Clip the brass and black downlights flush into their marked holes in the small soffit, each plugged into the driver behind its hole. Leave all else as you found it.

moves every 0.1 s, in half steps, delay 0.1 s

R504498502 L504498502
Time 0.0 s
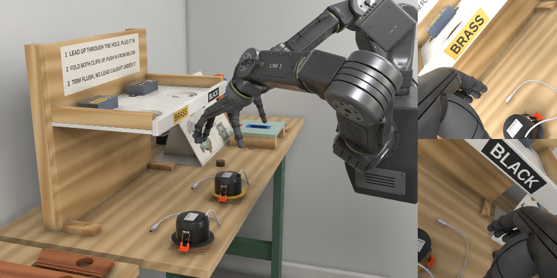C516 R526592613500600500415500552081t513490603i518589604m503590605r489590602l476588586e608517634 L504584529500600500585500448080t513510603i518411604m503411605r489410602l476412586e559539450

B498503506
B494512521
R502498496 B487523539
L502500488 B482531553
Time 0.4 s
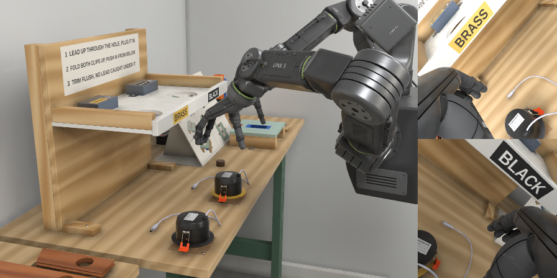C516 R524592608500600499413500549081t513490603i518589604m503590605r489590602l476588586e606517631 L505584524500600499587500451080t513510603i518411604m503411605r489410602l476412586e562539447

B480534560
B481532557
B485526545
B491515527
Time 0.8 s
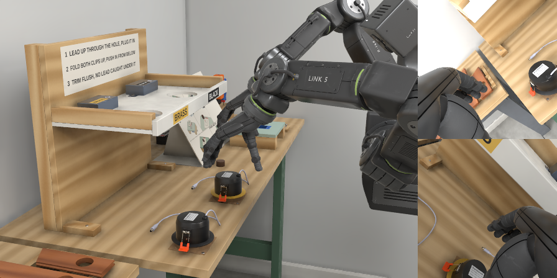C516 R516591572500600501406500534081t513490603i518589604m503590605r489590602l476588586e593517613 L511585486500600501594500466080t513510603i518411604m503411605r489410602l476412586e579540423

hold
hold
hold
hold
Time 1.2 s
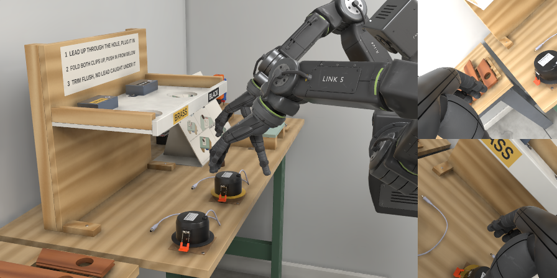C516 R515592569500600500405500532081t513490603i518589604m503590605r489590602l476588586e590517607 L513584483500600500595500469080t513510603i518411604m503411605r489410602l476412586e584539417

hold
hold
hold
R503500506
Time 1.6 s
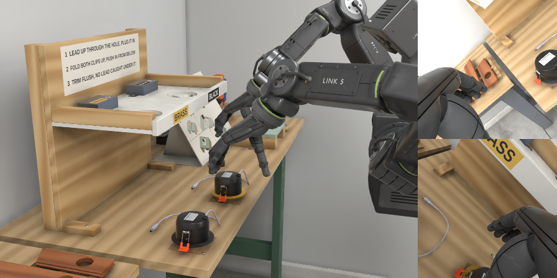C516 R515592567500600500405500532081t513490603i518589604m503590605r489590602l476588586e590517607 L512584481500600500595500469080t513510603i518411604m503411605r489410602l476412586e584540417

hold
hold
hold
hold
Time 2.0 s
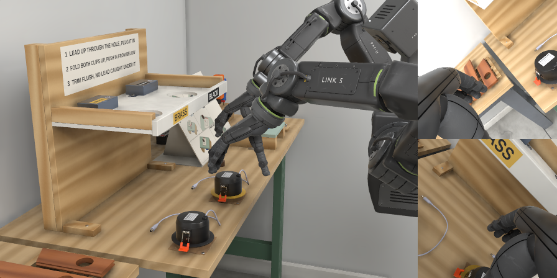C516 R515592568500600500405500532081t513490603i518589604m503590605r489590602l476588586e590517607 L512584482500600500595500469080t513510603i518411604m503411605r489410602l476412586e584539417

R504492502e500494500 L504492502e497492501
R503480504e500482500 L503480504e497480501
R503464504e498466499 L504464502e499464502
R502450501e499454502 L504448502e500452500
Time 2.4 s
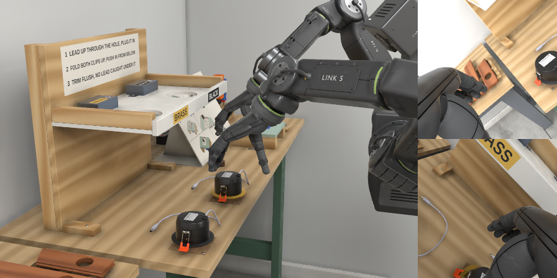C516 R515590568500600500405500532081t513490603i518589604m503590605r489590602l476588586e590516607 L512583482500600500595500469080t513510603i518411604m503411605r489410602l476412586e584539417

R502436501e501446503 L504434500e500446500
R504434500e501444503 L502432501e499442502
R504434502e502444501 L502434501e499442502
R504442502e500446500 L504444502e497444501
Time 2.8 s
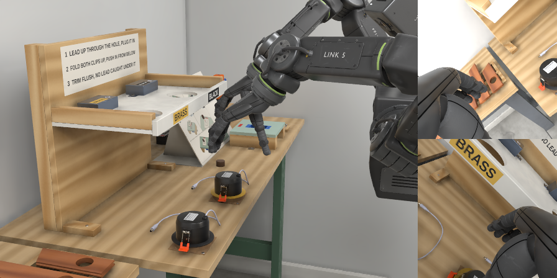C516 R515580568500600500405500532081t513490603i518589604m503590605r489590602l476588586e590508607 L512573482500600500595500469080t513510603i518411604m503411605r489410602l476412586e584530417

R502444501e498446499 L504446502e498446499
R504446502e498446499 L504446502e498446499
R504444502e498446499 L502444501e500444500
R504444502e500446500 L504444502e500444500
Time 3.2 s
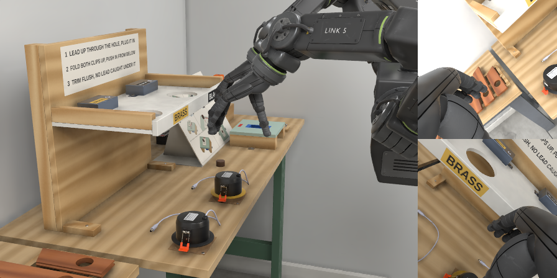C516 R515571568500600500405500532081t513490603i518589604m503590605r489590602l476588586e590499607 L512564482500600500595500469080t513510603i518411604m503411605r489410602l476412586e584521417

R504444502e500446500 L504442502e500446500
R504446502e498448499 L504446502e498446499
R504446502e498446499 L504446502e498446499
R502446501e497446501 L502446501e498446499
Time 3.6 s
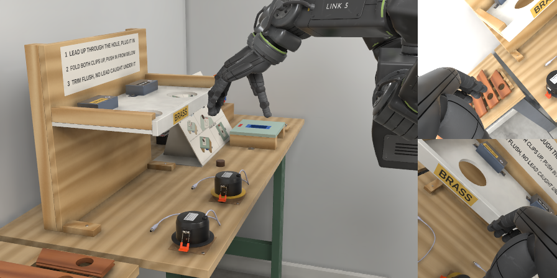C516 R515562568500600500405500532081t513490603i518589604m503590605r489590602l476588586e590490607 L512555482500600500595500469080t513510603i518411604m503411605r489410602l476412586e584512417

R502448501e496446498 L504448502e498446499
R504458502e495448497 L504456500e498446499
R504472502e495462497 L504470500e498460499
hold
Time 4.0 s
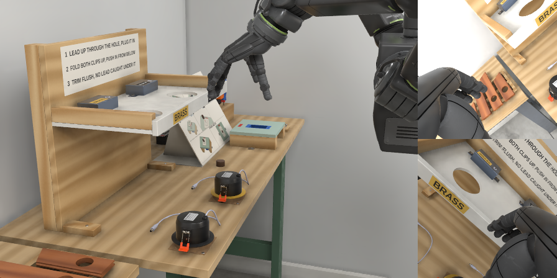C516 R515554568500600500405500532081t513490603i518589604m503590605r489590602l476588586e590481607 L512547482500600500595500469080t513510603i518411604m503411605r489410602l476412586e584504417

hold
hold
hold
R467508498500490500500e461532522
R428520496500480500500e426564538 L504498502
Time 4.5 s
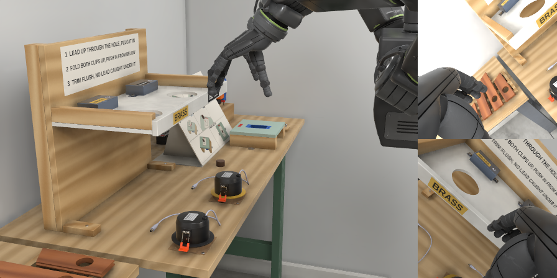C516 R515553568500600500405500532081t513490603i518589604m503590605r489590602l476588586e590479607 L512546482500600500595500469080t513510603i518411604m503411605r489410602l476412586e584501417

R396530495500472500500e405580534
R389534496499472502500e415574516
R420526498499480502500
hold
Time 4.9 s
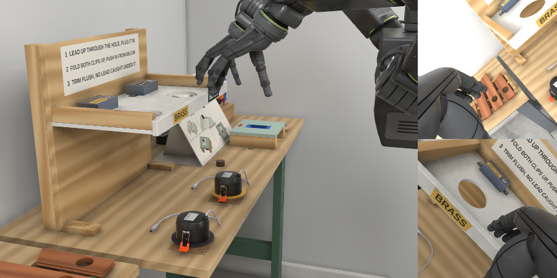C516 R501557567501600500402501519081t513490603i518589604m503590605r489590602l476588586e577489611 L512546482500600500595500469080t513510603i518411604m503411605r489410602l476412586e584501417

hold
hold
hold
hold
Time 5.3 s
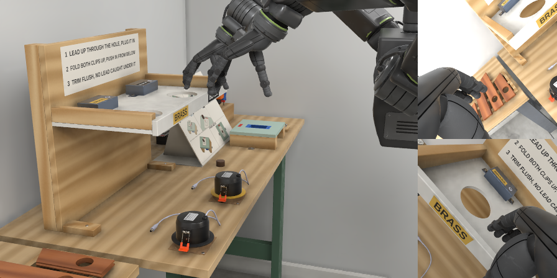C516 R496559567500600500401500515081t513490603i518589604m503590605r489590602l476588586e574492611 L513546482500600500595500469080t513510603i518411604m503411605r489410602l476412586e584501417

R499500502
hold
L504500502503498499500
L502506501508494498500
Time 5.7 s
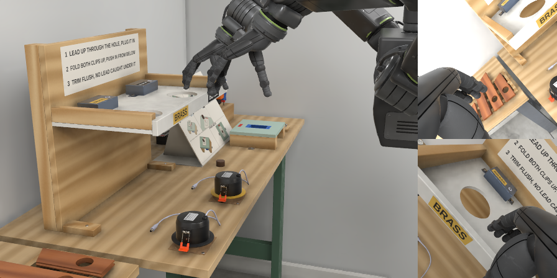C516 R495559567500600500401500515081t513490603i518589604m503590605r489590602l476588586e573492611 L512546482500600500595500469080t513510603i518411604m503411605r489410602l476412586e584501417

L497516501516488495500
L491530500524482493500
L487542502534474486500
L486556506543466482500e483538480
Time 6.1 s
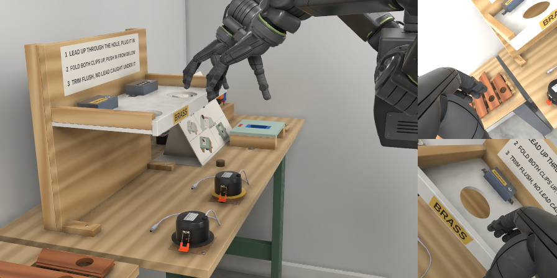C516 R496559567500600500401500515081t513490603i518589604m503590605r489590602l476588586e574492611 L512548482502600508597500474080t513510603i518411604m503411605r489410602l476412586e584503416

L486568509552460475500e478548477
L488582514559454470500e476558473
L491592520567450463500e473564474
L499602531573446457500e470570475
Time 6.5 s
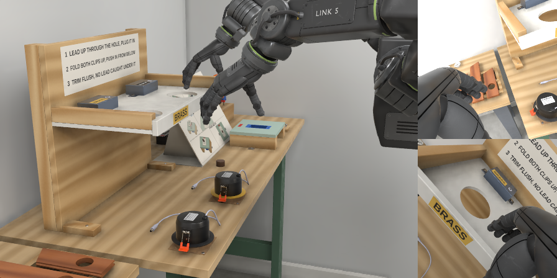C516 R495559567500600500401500515081t513490603i518589604m503590605r489590602l476588586e574492611 L509559484510593536599492493080t513510603i518411604m503410605r489410602l476412586e581510412

L508610540575442447500e465578477
L520616551577440439500e460584481
L535620562580440429500e457588486
L552620573581442420500e455590492
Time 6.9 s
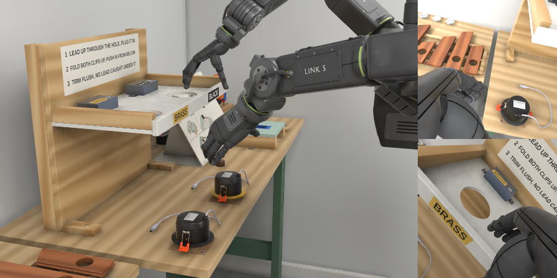C516 R495559567500600500401500515081t513490603i518589604m503590605r489590602l476588586e574492611 L509576491515565574591462515080t513510603i518411604m503410605r489410602l476412586e575522408

L571616580579444411500e454592496
L589610588577448401500e449592502
L608602591572452393500e446590512
L634598602559468389500e434598522
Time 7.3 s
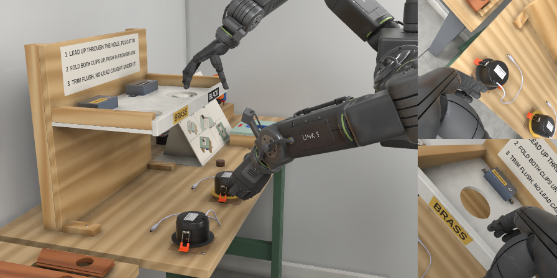C516 R495559567500600500401500515081t513490603i518589604m503590605r489590602l476588586e574492611 L518593504507518598557419511080t513510603i518411604m503410605r489410602l476412586e568537407

L647592623528510417500e409612544
L635578639496562478500e378612573
L604566641472604544500e352594605
L567556626463624591500e343562630
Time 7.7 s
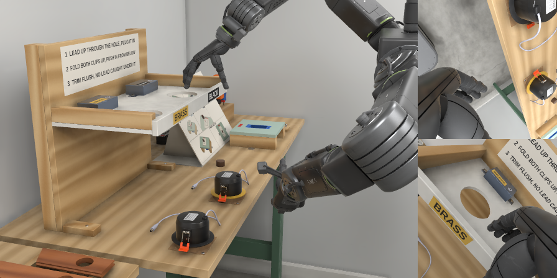C516 R496559567500600500401500515081t513490603i518589604m503590605r489590602l476588586e574492611 L539608523506492599512401491080t513510603i518411604m503410605r489410602l476412586e555554413

L536552607462626615500e349530649
L508546588462620623500e363500656
L486538574464610624500e382476659
L465526565464600619500e401456658
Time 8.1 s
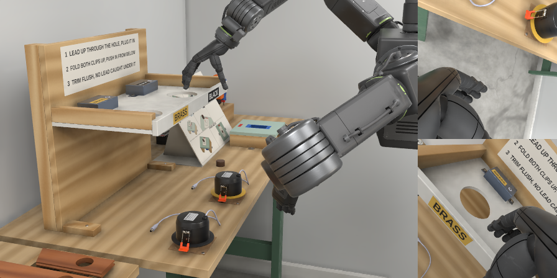C516 R495559567500600500401500515081t513490603i518589604m503590605r489590602l476588586e574492611 L550619541563531571557419485080t513510603i518411604m503410605r489410602l476412586e531562435

L449514559467590614500e421442653
L438500553468578608500e440436638
L435490550470568600500e458436627
L438480544474556588500e472436612
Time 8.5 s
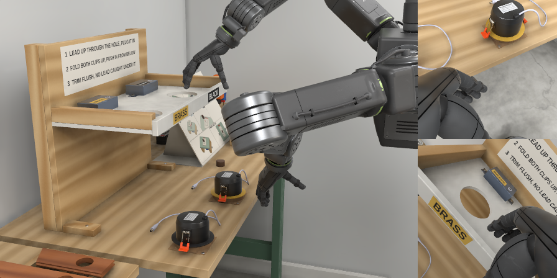C516 R495559567500600500401500515081t513490603i518589604m503590605r489590602l476588586e574492611 L542624549552581527582462457080t513510603i518411604m503410605r489410602l476412586e516554460

L445476539478546576500e483446595
L456474531483534561500e491454577
L467478523486524547500
L480482517490516531500
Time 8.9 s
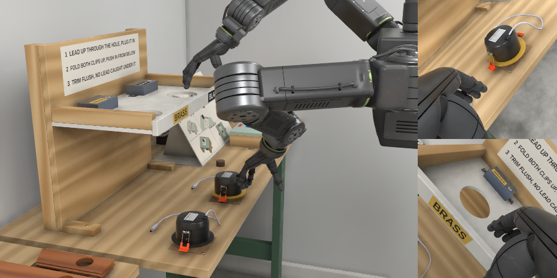C516 R496559567500600500401500515081t513490603i518589604m503590605r489590602l476588586e574492611 L531621555514599504577492437080t513510603i518411604m503410605r489410602l476412586e513545476

L491490509
hold
hold
hold
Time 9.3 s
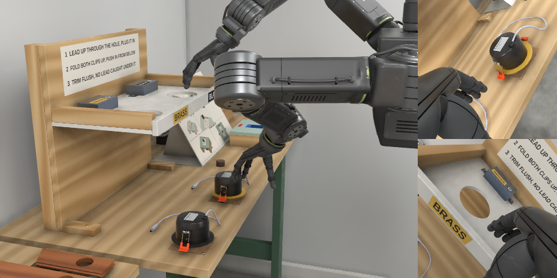C516 R496559567500600500401500515081t513490603i518589604m503590605r489590602l476588586e574492611 L528619557500600500573499432080t513510603i518411604m503410605r489410602l476412586e512542481

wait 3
L503498499
hold
hold
Li500499500
Lt500504498i500494497m500497498r500499500
Lt500512494i500489494m500490495r500494497l500497498
Lt498516490i500483490m500484490r500488493l499492495
Lt500516488i500482487m500484489r500487491l498486488
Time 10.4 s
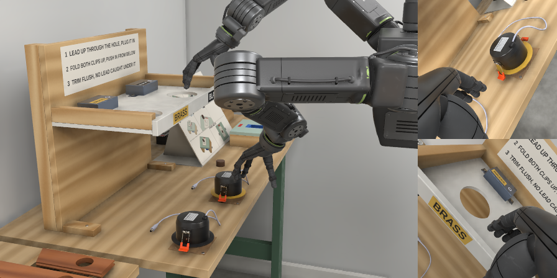C516 R495559567500600500401500515081t513490603i518589604m503590605r489590602l476588586e574492611 L528619557500600500573499432080t513515601i518408603m503407603r489408601l476411585e512541481

Lt500510492r500486490l498486487
Lt501504496i500497496m500494495r500491493
Lt500502498i500498497r500494495
Ll500498497
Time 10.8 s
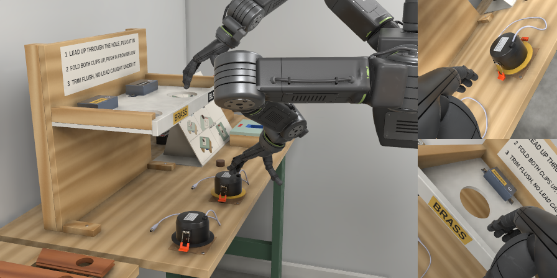C516 R495559567500600500401500515081t513490603i518589604m503590605r489590602l476588586e574492611 L528619557500600500573499432080t513530591i518391591m503391592r489392590l474397572e512541481

hold
Ri499500500m500489500r500496501
Ri497500500m500467492r500476499l501487505
Ri496500500m501453473r501450481l504461502
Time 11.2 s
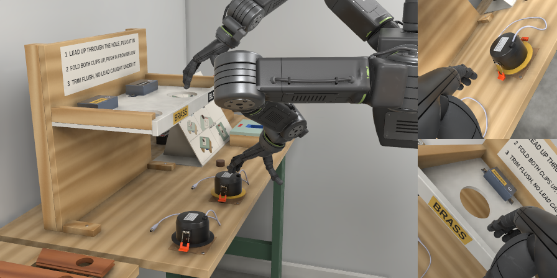C516 R495559567500600500401500515081t513490603i518589604m503587605r489589602l476588586e574492611 L528619557500600500573499432080t512531589i518390590m503389591r489389588l475397572e512541481

Ri496500500m502462461r502451459l506447481
Rm502482467r502473457l505462461
Rl502485465
Rl500500482
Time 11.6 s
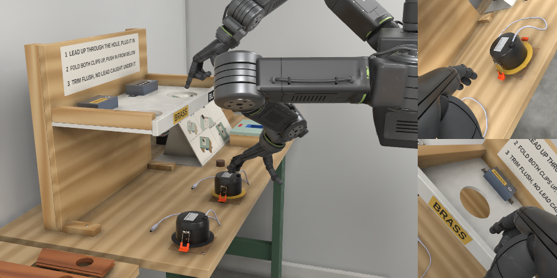C516 R495559567500600500401500515061t513490603i513588604m505538568r491533565l482533569e574492611 L528619557500600500573499432080t512531589i518390590m503389591r489389588l475396572e512541481

Rl500500496
Rr500500499l501500498 B502500500
B510500500
L503500499 B522500499
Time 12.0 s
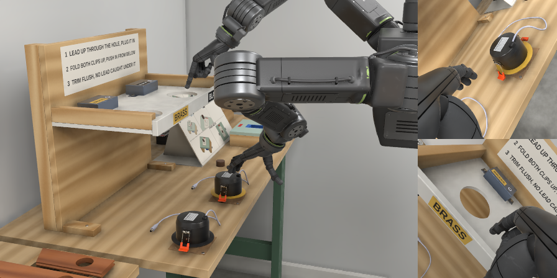C516 R495559567500600500401500515061t513489603i513588604m506537563r491534556l482532551e574492611 L528619557500600500573500432080t512531589i518390590m503389591r489389588l475396572e512541481

Rl500501499 B533500499
L494504503500500500500 B541500498
B545500498
B544500498
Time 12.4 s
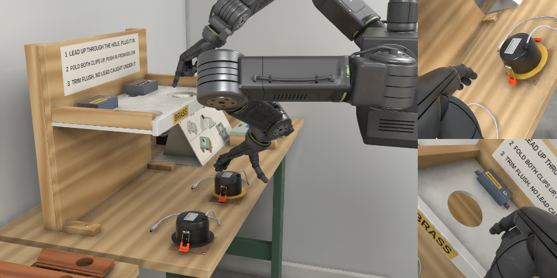C516 R484559571500600500401500515061t513489603i513588604m506537562r491534556l482533550e562492615 L517619561500600500573500432080t512531589i518390590m503389591r489389588l475396571e501542485

B537500499
B527500500
B514500500
hold
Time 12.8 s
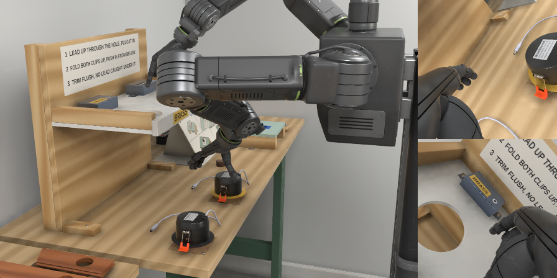C516 R468560577501600500401501515061t513489603i513588604m506537562r491534556l482533550e548492620 L501619567500600500573500431080t512531589i518390590m503389591r489389588l475396571e486542491

hold
hold
hold
hold
